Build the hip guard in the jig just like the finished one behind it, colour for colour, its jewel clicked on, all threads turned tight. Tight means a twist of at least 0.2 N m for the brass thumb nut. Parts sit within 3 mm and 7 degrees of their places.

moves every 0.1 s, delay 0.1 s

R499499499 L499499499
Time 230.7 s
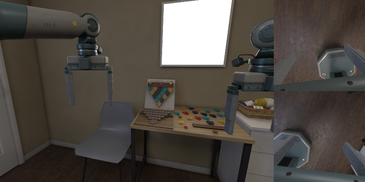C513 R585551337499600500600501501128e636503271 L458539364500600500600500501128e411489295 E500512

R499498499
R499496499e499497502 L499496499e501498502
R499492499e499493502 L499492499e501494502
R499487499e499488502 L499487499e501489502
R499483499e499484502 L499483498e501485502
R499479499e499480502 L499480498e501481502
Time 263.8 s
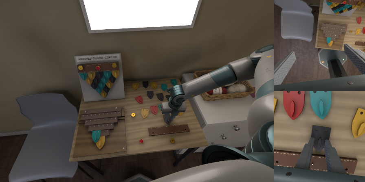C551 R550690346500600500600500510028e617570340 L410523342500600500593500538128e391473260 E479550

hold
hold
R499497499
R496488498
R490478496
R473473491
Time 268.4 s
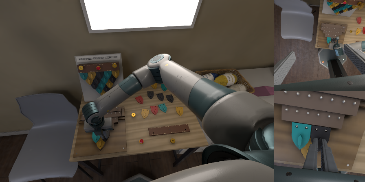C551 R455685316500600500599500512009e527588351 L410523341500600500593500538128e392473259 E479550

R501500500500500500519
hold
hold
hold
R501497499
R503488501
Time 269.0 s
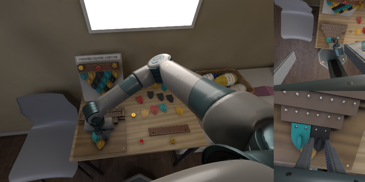C551 R455686316500600500599500512028e527589351 L410523341500600500593500538128e392473259 E479550

R507479506
R519477519500501500500
R532481533
R542488544500502500500
R546493549500502500500
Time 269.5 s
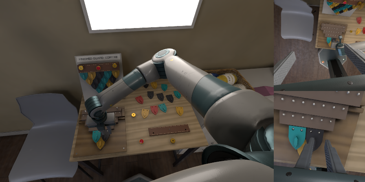C551 R462679324500600500599500512028e538582356 L410523341500600500593500538128e392473259 E479550

R547497550500502500500
R547498551500502499500
R547499551500502499500
R547499551500502500500
R548499551500502500500
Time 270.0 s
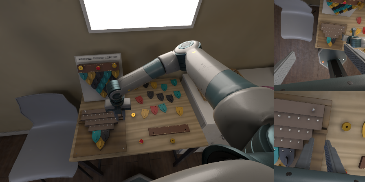C551 R478678343500600500600500509028e555578359 L410523341500600500593500538128e392473259 E479550

R547499551501502500500e543487499
R547499551501502500500
R547499550501503500500
R547498551
R547498551500502500500
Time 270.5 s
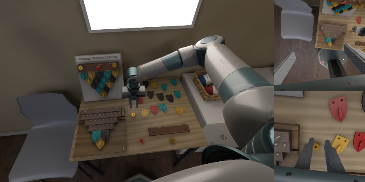C551 R498678365500600500600500506028e574572358 L410523341500600500593500538128e392473259 E479550

R547499551500502499500
R547501550500503499500
R545507548
R541515545501502500500
R530522533
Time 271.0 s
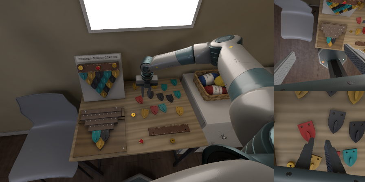C551 R517678386500600500600500503028e585571356 L410523341500600500593500538128e392473259 E479550

R519524520
R509518508
R503509503
hold
hold
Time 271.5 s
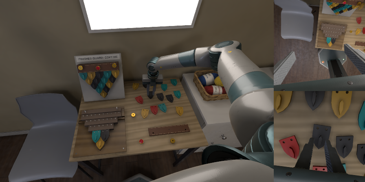C551 R525686396500600500600500502028e586576354 L410523341500600500593500538128e392473259 E479550

hold
hold
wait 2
R499498498e495498502
hold
hold
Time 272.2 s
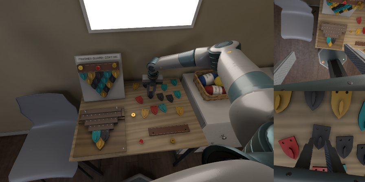C551 R525686396500600501600500502028e586575355 L410523341500600500593500538128e392473259 E479550

hold
hold
R501505499500501500500
R502511500
R502512500
R501508500
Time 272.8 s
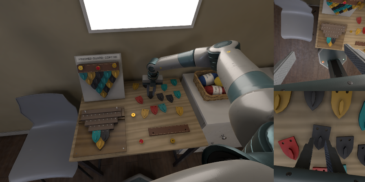C551 R525688396500600500600500501028e585576355 L410523341500600500593500538128e392473259 E479550

hold
hold
hold
R499499498500500500472
hold
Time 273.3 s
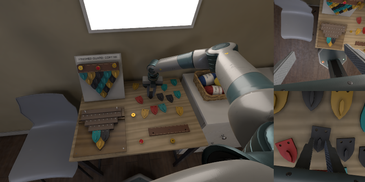C551 R525690396500600500600500501028e585577354 L410523341500600500593500538128e392473259 E479550

hold
hold
R500493499
R500482499
R496467496
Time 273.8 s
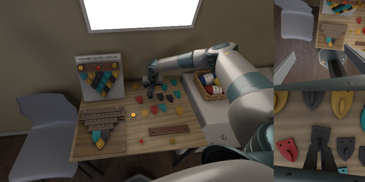C551 R525690396500600500600500501009e585577354 L410523341500600500593500538128e392473259 E479550

R489453491
R479451482
R467457473500499500500
R457471464499498500500
R450484459e469494510
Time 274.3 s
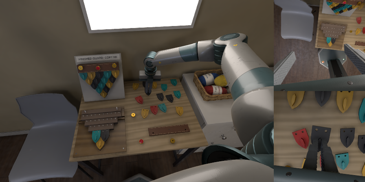C551 R518673390500600501600500501009e587569356 L410523341500600500593500538128e391473259 E479550

R448493458499498499500
R447497457500498500500
R447498457500498500500
R447499456500498500500
R446499456500498500500
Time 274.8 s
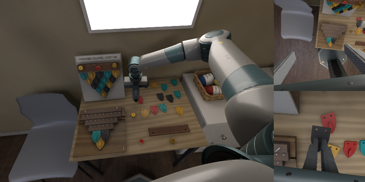C551 R497671373500600500600500504009e575568359 L410523341500600500593500538128e392473259 E479550

R446499456500498501500
R446499456500498501500
R447499456500498501500
R447499457500498500500e446506498
R447499457500498500500
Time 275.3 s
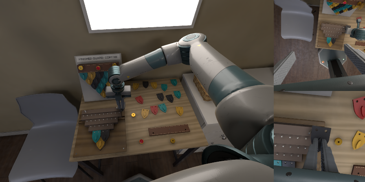C551 R474671355500600500600500507009e555571360 L410523341500600500593500538128e392473259 E479550

R447499457500498500500
R447499457500498501500
R447500457500497501500
R447501457
R449506458500498500500
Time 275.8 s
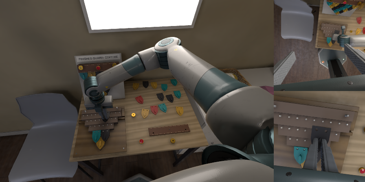C551 R452671337500600500599500510009e532574357 L410523341500600500593500538128e392473259 E479550

R452514460500498500500
R461522467
R475527478
R488523489
R497515496
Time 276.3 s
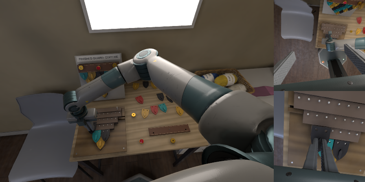C551 R436678324501600500599499512009e512581348 L410523341500600500593500538128e393473259 E479550

hold
hold
hold
hold
hold
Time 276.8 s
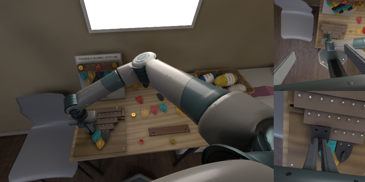C551 R435681323500600500599500512009e511584347 L410523341500600500593500538128e392473259 E479550

hold
R502499499
R503499499
hold
hold
hold
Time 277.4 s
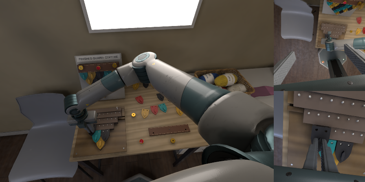C551 R436681323500600500599500512009e511584347 L410523341500600500593500538128e392473259 E479550

R501501500
R501503500
R501506499
R501507499
R501506499
hold
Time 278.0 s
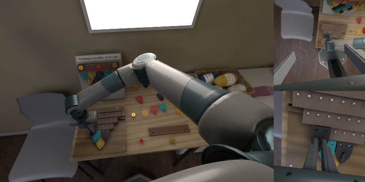C551 R436683323500600500599500512009e511585346 L410523341500600500593500538128e392473259 E479550

hold
hold
R501500499500500500519
hold
hold
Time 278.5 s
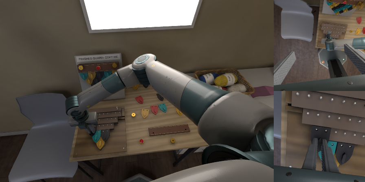C551 R436684323500600500599500512026e511585346 L410523341500600500593500538128e392473259 E479550

hold
R503493501
R506485502
R519481507
R537484513500498500500
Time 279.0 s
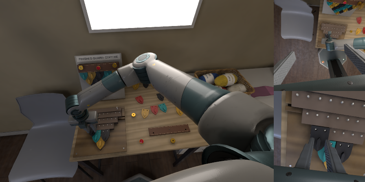C551 R437682324500600500599500512028e512584347 L410523341500600500593500538128e392473259 E479550

R553491520500497500500
R562496523500496500500
R565499524
R566501523500497500500e560489516
R565501524500497499500
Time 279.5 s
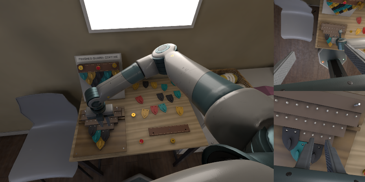C551 R458679332500600500599500516028e530580355 L410523341500600500593500538128e392473259 E479550

R565501524500496499500
R565502523499496499500
R565502523
R565502524500497500500
R565501524500497500500
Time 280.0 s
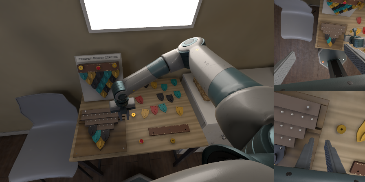C551 R485680343500600500598500521028e556575359 L410523341500600500593500538128e392473259 E479550

R565501524500496500500
R564501524e557486492
R564502523500496499500
R564502523
R564502523500496499500
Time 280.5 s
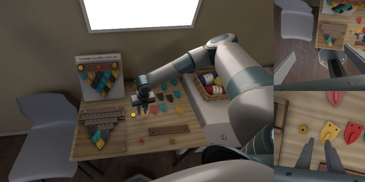C551 R511681353500600500597500526028e582570357 L410523341500600500593500538128e392473259 E479550

R565501524500497500500
R564503524500496500500
R564505523500496500500
R554509520e532494484
R541514515e519501489
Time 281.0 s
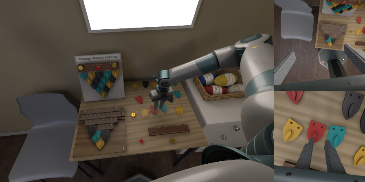C551 R537682364499600500595501531028e604566349 L410523341500600500593500538128e391473259 E479550

R525514509e508502495
Re502504498
hold
hold
hold
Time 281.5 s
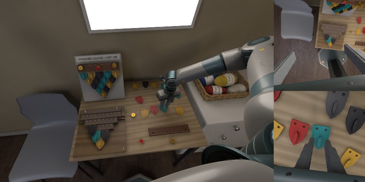C551 R546687367500600500595500532028e610567346 L410523341500600500593500538128e391473259 E479550

hold
hold
R498499499
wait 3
R499498498
hold
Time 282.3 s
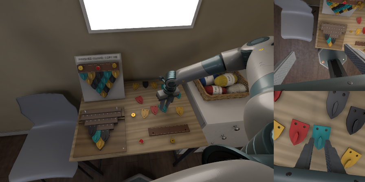C551 R546687367500600500595500532028e609567346 L410523341500600500593500538128e391473259 E479550

hold
R500505500
R501511500
R501512500
hold
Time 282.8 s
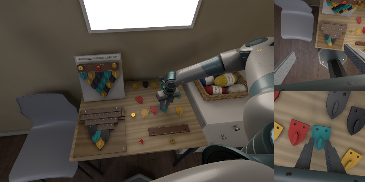C551 R546689367500600500595500532028e609568346 L410523341500600500593500538128e391473259 E479550

R500503499
hold
hold
R500499499500500500472
hold
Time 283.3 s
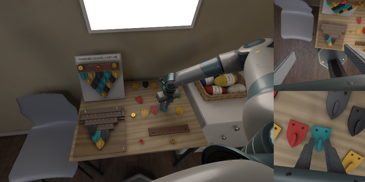C551 R546691368500600500595500532028e608569346 L410523341500600500593500538128e391473259 E479550

hold
hold
R499496499
R499486498
R495474497
R483463492
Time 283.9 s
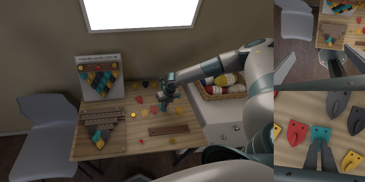C551 R546690367500600500595500532009e609569346 L410523341500600500593500538128e391473259 E479550

R468458486500501499500
R453466479500502499500e473488517
R442478474500504499500
R436489472500505500500
R433495471500505500500
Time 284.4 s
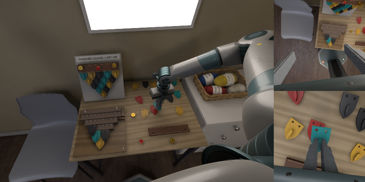C551 R533676362500600500595500530009e603563350 L410523341500600500593500538128e391473259 E479550

R433498471500504500500
R433499470500504501500e438513518
R433499470500504501500e436513515
R433499470500504501500e435512512
R433499470500503501500
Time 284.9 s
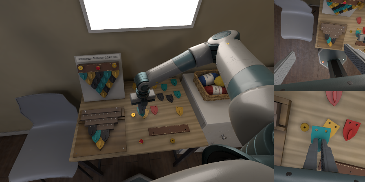C551 R505675350500600500597500523009e579568358 L410523341500600500593500538128e392473259 E479550

R433499470500503501500
R434499470500504500500
R434499471500504500500
R434499471500504500500
R434500471500504501500
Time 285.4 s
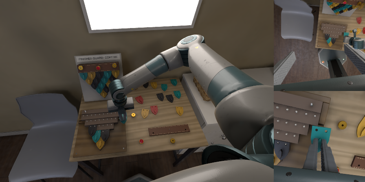C551 R475675337501600500598499518009e546575359 L410523341500600500593500538128e392473259 E479550

R434502471501504501500e432512486
R438506472501504501500e436512483
R451512477
R467517484
R483514492
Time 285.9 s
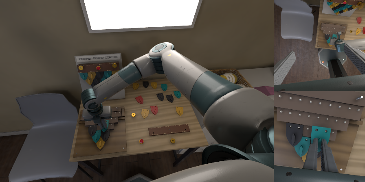C551 R452677326501600500599499513009e525579354 L410523341500600500593500538128e392473259 E479550

R494508497
hold
hold
hold
hold
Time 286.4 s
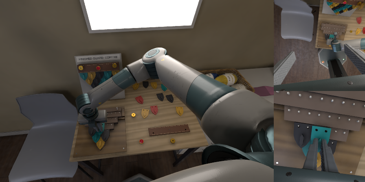C551 R447681324500600500599500513009e521582351 L410523341500600500593500538128e392473259 E479550

hold
hold
R503499500
hold
hold
R501500500
